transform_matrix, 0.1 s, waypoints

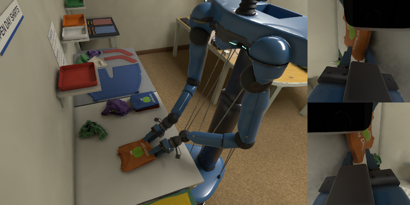R 443 -41 33, 85 16 -51, 50 10 86, 41. L 434 66 34, 86 -5 -50, -50 3 -86, 42. Base. Camera 659 623 1023, -26 -68 -68, -94 33 3
right matrix: -0.191 0.495 0.847 0.443 0.982 0.101 0.162 -0.041 -0.005 0.863 -0.505 0.033; gripper: 0.041
left matrix: -0.057 -0.503 0.862 0.434 -0.998 0.028 -0.049 0.066 0.000 -0.864 -0.504 0.034; gripper: 0.042
base: 0.000 0.000 0.000

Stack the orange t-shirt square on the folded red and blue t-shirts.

right matrix: -0.191 0.495 0.848 0.443 0.982 0.100 0.162 -0.041 -0.004 0.863 -0.505 0.034; gripper: 0.001
left matrix: -0.055 -0.505 0.861 0.434 -0.998 0.028 -0.048 0.066 0.000 -0.863 -0.506 0.034; gripper: 0.002
base: 0.001 0.000 0.000
